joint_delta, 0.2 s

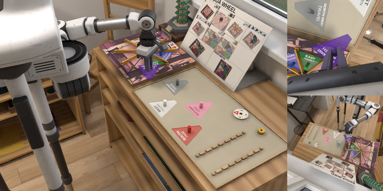R joints -97 85 84 121 91 99 24, 570 249 100, -1 0 -100, -74 -67 0, 13. Torso joints 601. Base. Camera 243 -871 939, 19 74 -65, 96 -29 -4

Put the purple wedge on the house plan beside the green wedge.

R490501500480501499341487 B500500500
